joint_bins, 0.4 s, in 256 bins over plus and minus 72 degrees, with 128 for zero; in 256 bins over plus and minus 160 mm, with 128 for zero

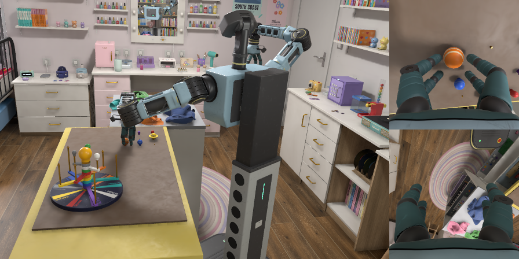R joints 15 130 -8 102 -50 91 94, 354 -442 371, 0 0 -100, 0 100 0, 112, tips 19 -66 131, 19 66 131, -19 66 131, -19 -66 131. L joints 50 55 -61 93 -112 87 -8, 480 305 38, 0 0 -100, 75 -66 0, 43, tips 19 30 131, 19 -30 131, -19 -30 131, -19 30 131. Torso joints 722. Base. Camera -1008 1180 766, 70 -62 -36, -65 -76 5

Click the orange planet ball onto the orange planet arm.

128 128 128 128 128 128 128 255 128 128 128 128 128 128 128 128 128 128 128 128 128 128 128 128 128 128 128 38 128 119 128 128 138 128 128 137 128 128 119 128 128 128 128 128
